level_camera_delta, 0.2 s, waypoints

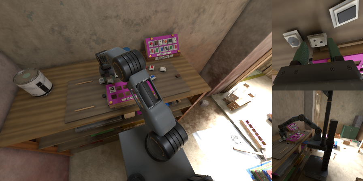R -203 608 544, 0 100 -1, 98 0 19, 51. Base. Camera 677, 0 82 57, 100 0 0

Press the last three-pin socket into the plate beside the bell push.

R500504500500500500500 B500500500
